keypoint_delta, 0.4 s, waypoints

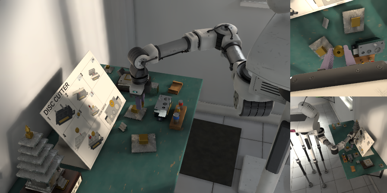R -45 886 1017, -1 100 0, 29 0 96, 28. Base. Camera 1021, -2 64 77, 100 3 0

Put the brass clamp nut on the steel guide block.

R566513594505499514497499488 B500500500
